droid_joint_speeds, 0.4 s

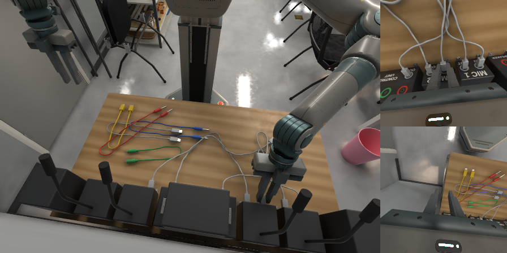R joints 105 74 -106 126 -95 80 -128, 496 -402 205, 17 0 -99, 0 100 0, 30. L joints 84 40 -106 82 68 -53 52, 780 297 55, 42 0 -91, 1 100 0, 17. Torso joints 754. Base. Camera 934 80 693, -52 -7 -85, -13 99 0

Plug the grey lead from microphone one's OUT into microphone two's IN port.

[-0.01, -0.01, 0.00, -0.02, 0.00, 0.00, -0.01, 0.76, -0.02, -0.06, 0.02, -0.15, 0.07, 0.02, -0.10, 1.00, 0.000, -0.001, 0.000, 0.002]
